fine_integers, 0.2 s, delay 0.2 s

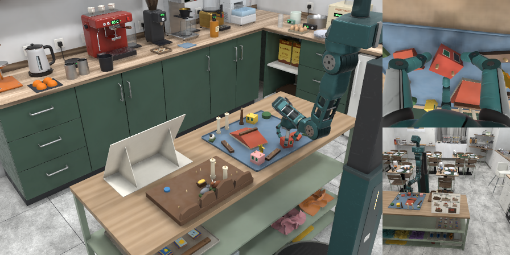R 393 -152 46, 11 -5 -99, 46 89 1, 68, tips 0 -42 152, 36 21 152, -36 21 152. Base. Camera -636 1324 1111, 68 -54 -49, -64 -77 -4
39257,-15180,4615,7169,29349,-364,6769,0,-4247,15226,3642,2103,15246,-3630,2096,15221,0,0,0

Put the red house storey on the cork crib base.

39231,-15151,3863,7164,29336,-372,6835,0,-4274,15230,3694,2091,15251,-3683,2084,15227,2,0,1
